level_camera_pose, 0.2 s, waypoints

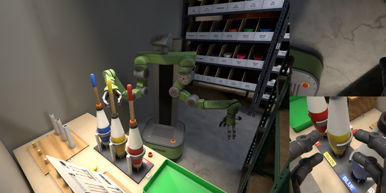R -215 443 780, 22 47 -85, -97 0 -25, 46, tips 18 -31 147, 18 31 147, -18 30 147, -18 -31 146. L 636 828 932, 0 100 0, 1 0 -100, 126, tips 18 74 147, 18 -74 147, -18 -74 147, -18 74 147. Base. Camera 1341, -2 45 89, 100 5 0
R446611445522547415403500475046t500500500i500500500m500500500r500500500 L659707483500600500501500400126t500500500i500500500m500500500r500500500 B500500500

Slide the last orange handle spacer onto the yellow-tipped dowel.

R463626436507549413400500493046t500501500r500499500 B500501500
